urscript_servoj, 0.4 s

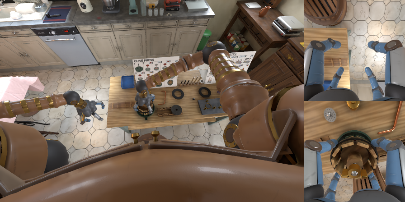R joints 21 76 -122 114 62 -69 -106, 451 17 916, 0 0 -100, -88 -48 0, 141, tips 0 -80 179, 80 0 179, 0 80 179, -80 0 179. L joints 79 89 -134 126 59 -56 12, 407 417 933, 0 0 -100, -70 71 0, 118, tips 0 69 179, 68 0 179, 0 -69 179, -69 0 179. Torso joints 520. Base. Camera 97 -3 1743, 42 -5 -91, -11 -99 0
servoj([0.3620, 1.3283, -2.1243, 1.9927, 1.0905, -1.1962, -1.8486]) # right
rq_move(71) # right
set_thumb([0.000, -0.080, 0.179]) # right
set_index([0.080, 0.000, 0.179]) # right
set_middle([0.000, 0.080, 0.179]) # right
set_ring([-0.080, 0.000, 0.179]) # right
servoj([1.3826, 1.5613, -2.3449, 2.2074, 1.0364, -0.9787, 0.2037]) # left
rq_move(101) # left
set_thumb([0.000, 0.069, 0.179]) # left
set_index([0.068, 0.000, 0.179]) # left
set_middle([0.000, -0.069, 0.179]) # left
set_ring([-0.069, 0.000, 0.179]) # left
set_torso([0.520])
set_base([0.000, 0.000, 0.0000])

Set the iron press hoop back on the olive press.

servoj([0.3622, 1.3291, -2.1235, 1.9940, 1.0909, -1.1967, -1.8483]) # right
rq_move(63) # right
set_thumb([0.000, -0.083, 0.179]) # right
set_index([0.084, 0.000, 0.179]) # right
set_middle([0.000, 0.084, 0.179]) # right
set_ring([-0.084, 0.000, 0.179]) # right
set_index([0.069, 0.000, 0.179]) # left
